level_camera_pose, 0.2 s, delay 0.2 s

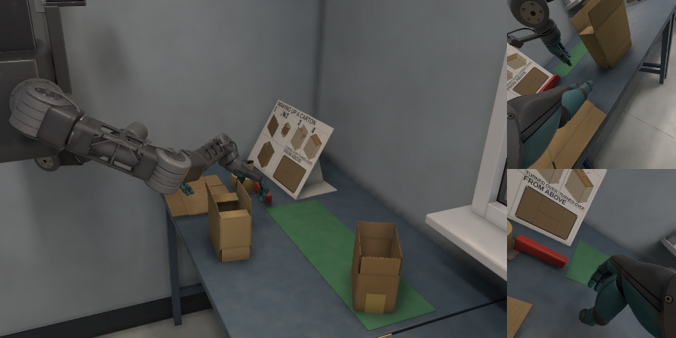R -1 765 1467, 1 100 -1, 99 -1 15, 44, tips 15 18 124, 21 76 126, 4 76 126, -13 77 122. L -315 767 1488, -12 99 0, -99 -12 9, 30, tips 55 -104 75, 27 -144 97, 4 -153 102, -17 -142 101. Base. Camera 1652, 0 41 91, 100 -1 0
R500691617501600499599499515044t500500500i500500500m500500500r500500500 L421692622488599500401488509030t500500500i500500500m500500500r500500500 B500500500

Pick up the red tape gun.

Rt500499500i500500499 L422692622488599500401488509030t500500501r500498497 B544500554
